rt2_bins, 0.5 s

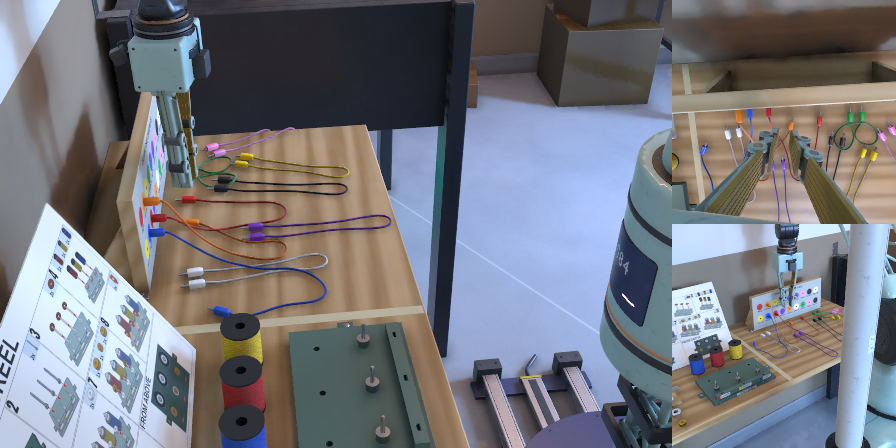R 814 -247 125, 1 0 -100, -17 -98 0, 22. Base. Camera 649 902 766, -6 -83 -56, -100 9 -2

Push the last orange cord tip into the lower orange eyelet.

0 123 117 80 127 128 115 223 128 128 128
